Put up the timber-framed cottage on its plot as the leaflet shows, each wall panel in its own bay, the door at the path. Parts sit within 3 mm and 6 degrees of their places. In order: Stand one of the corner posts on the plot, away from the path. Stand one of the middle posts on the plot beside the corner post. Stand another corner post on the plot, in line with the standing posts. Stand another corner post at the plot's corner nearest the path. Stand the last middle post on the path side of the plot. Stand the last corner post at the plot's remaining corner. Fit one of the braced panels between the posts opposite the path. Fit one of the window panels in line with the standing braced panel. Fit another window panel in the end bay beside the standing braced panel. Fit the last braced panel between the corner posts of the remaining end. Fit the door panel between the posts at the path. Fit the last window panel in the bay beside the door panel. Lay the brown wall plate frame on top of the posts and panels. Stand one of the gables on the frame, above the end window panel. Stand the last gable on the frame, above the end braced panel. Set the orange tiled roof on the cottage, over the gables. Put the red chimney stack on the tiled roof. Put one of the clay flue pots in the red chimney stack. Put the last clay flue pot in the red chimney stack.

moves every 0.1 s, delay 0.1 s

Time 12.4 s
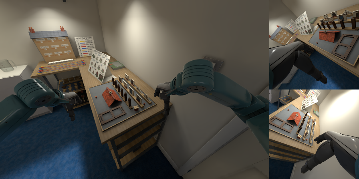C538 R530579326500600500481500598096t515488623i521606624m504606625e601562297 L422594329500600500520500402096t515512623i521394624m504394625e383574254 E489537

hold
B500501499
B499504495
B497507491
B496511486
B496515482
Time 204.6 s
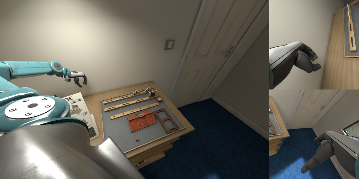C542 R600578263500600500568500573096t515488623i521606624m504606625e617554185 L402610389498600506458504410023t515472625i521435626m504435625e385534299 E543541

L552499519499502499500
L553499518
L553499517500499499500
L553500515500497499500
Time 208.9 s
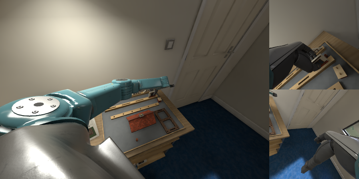C542 R600578263500600500568500573096t515488623i521606624m504606625e617554185 L538636392499600504534504406023t515472625i521435626m504435625e483573332 E543541

Lt500494500i500506500m500505500
Lt500494500i500507500m500505500
Lt500495500i500507500m500505500
Lt500495500i500507500m500505500
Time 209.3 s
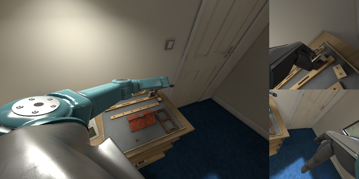C542 R600578263500600500568500573096t515488623i521606624m504606625e617554185 L538636392499600504534504406011t515466625i521441626m504440625e483573332 E543541

Lt500495500i500507499m500505500
Lt500499500i500503499m500505500
Lt500498499i500503499m500503500
Lt500492497i499506498m500501499
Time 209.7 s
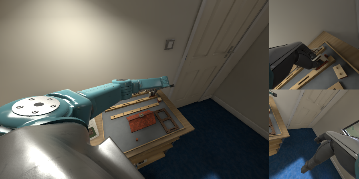C542 R600578263500600500568500573096t515488623i521606624m504606625e617554185 L538635392499600504534504406003t515464625i521446626m504445626e483573332 E543541

Lt501486495i499509497m500501498
Lt501483494i499511496m500503497
hold
L500494500t502485495
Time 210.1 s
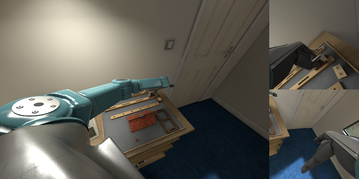C542 R600578263500600500568500573096t515488623i521606624m504606625e617554185 L538636392499600504534504406002t515462624i521447626m504445625e483573332 E543541

L500488500
L500480500
L500475500
L500477500
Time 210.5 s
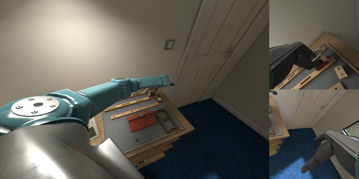C542 R600578263500600500568500573096t515488623i521606624m504606625e617554185 L537631392499600504534504406001t515462624i521447626m504445625e482571333 E543541

L500484500
L500492500
hold
hold
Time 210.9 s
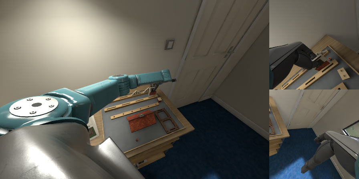C542 R600578263500600500568500573096t515488623i521606624m504606625e617554185 L538624392499600504534504406001t515462624i521447626m504445625e480569335 E543541

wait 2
L491497500499501500500
L480494501499502500500e474497510
L464493502499503500500e456496513
L452492502498504499500
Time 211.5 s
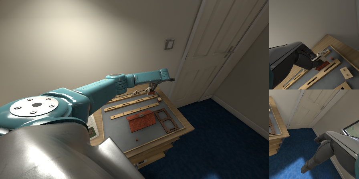C542 R600578263500600500568500573096t515488623i521606624m504606625e617554185 L533622392499600503533503406001t515462624i521447626m504445625e475568337 E543541

L445491501498505499500
L444491502498505500500
L444491503498505500500
L444492503498505499500
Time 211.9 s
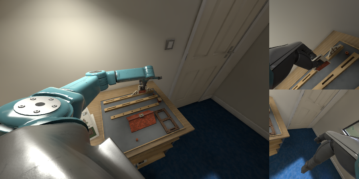C542 R600578263500600500568500573096t515488623i521606624m504606625e617554185 L512619393500600502526502404001t515462624i521447626m504445625e450566340 E543541

L444492503498505499500
L444491503498505500500
L445491503499505500500
L445492502499505500500
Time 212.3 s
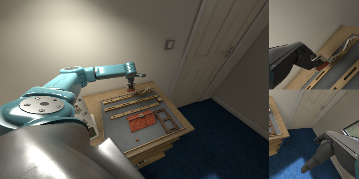C542 R600578263500600500568500573096t515488623i521606624m504606625e617554185 L488615394501600499519499402001t515462624i521447626m504445625e426559337 E543541

L444492502499505500500
L444492502499504500500
L445492501499504499500
L445493499499504499500
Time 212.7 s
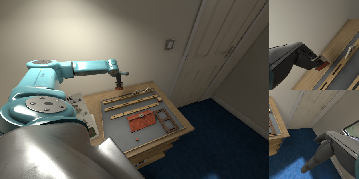C542 R600578263500600500568500573096t515488623i521606624m504606625e617554185 L464612395501600499512498401001t515462624i521447626m504445625e408548328 E543541

L444493499500503500500
L444492498500503500500e479474475
L444492496
L445493495500501500500
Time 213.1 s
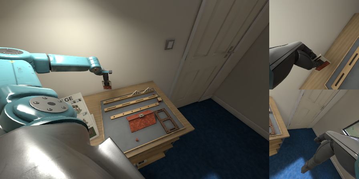C542 R600578263500600500568500573096t515488623i521606624m504606625e617554185 L441609394502600498506498400001t515462624i521447626m504445625e397534318 E543541

L445493493500501500500
L445493492
L445493490
L446493488500499500500
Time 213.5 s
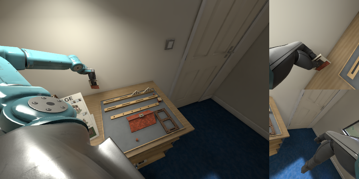C542 R600578263500600500568500573096t515488623i521606624m504606625e617554185 L417606391502600498505498400001t515462624i521447626m504445625e392525308 E543541

L447493486501498500500
L447494484501497500500
L447494481501496500500
L448494479501496500500
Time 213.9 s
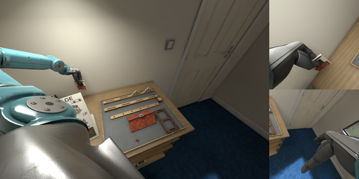C542 R600578263500600500568500573096t515488623i521606624m504606625e617554185 L394603386502600499508499400001t515462624i521447626m504445625e388520299 E543541

L450495476501495500500
L451495473501494500500
L452496471501493501500
L453496469501492501500
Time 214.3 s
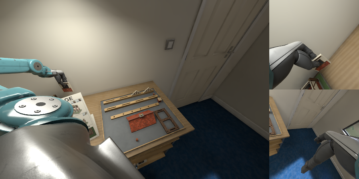C542 R600578263500600500568500573096t515488623i521606624m504606625e617554185 L372600376503600502515501401001t515462624i521447626m504445625e383523286 E543541

L455497467501491500500
L457498465502490500500
L459500464502490501500
L463503466501490501500
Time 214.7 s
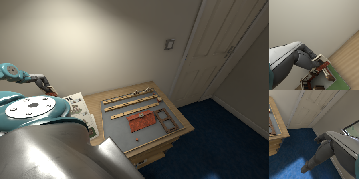C542 R600578263500600500568500573096t515488623i521606624m504606625e617554185 L353599362502600505528504404001t515462624i521447626m504445625e381526273 E543541

L477509477500493501500
L489514489500497500500
L497510498500499500500
L500504500i499512495m500503499
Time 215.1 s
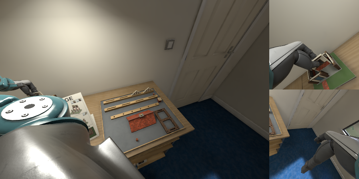C542 R600578263500600500568500573096t515488623i521606624m504606625e617554185 L342603352501600506537505407001t515462624i521447626m504445625e380530267 E543541

hold
hold
hold
L501502500501500500500
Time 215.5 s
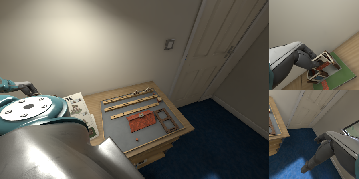C542 R600578263500600500568500573096t515488623i521606624m504606625e617554185 L342604351501600506538505408001t515462624i522448626m504445625e380530267 E543541

L501504500501499501500
L501506500501499501500
L501507500
L500509500
